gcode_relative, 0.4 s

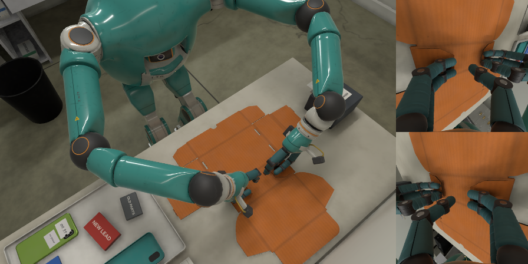R 648 -31 34, 0 60 -80, 1 -80 -60, 21, tips 0 -21 146, 12 18 146, -12 17 146. L 647 51 35, 2 -60 -80, 0 -80 60, 21, tips 0 21 146, 12 -18 146, -12 -18 146. Base. Camera 820 -270 794, -45 24 -86, 55 84 -5

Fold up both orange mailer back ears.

T1 G91 G1 X-2.4 Y-38.9 Z57.7 A-11.7 B0.1 C0.0 S25.6
T1 M100 (index) 0.0 1.3 1.0
T1 M100 (middle) 0.0 1.4 1.1
T2 G91 G1 X-3.8 Y39.4 Z56.8 A11.9 B0.5 C0.1 S24.5
T2 M100 (middle) 0.0 2.2 -0.9
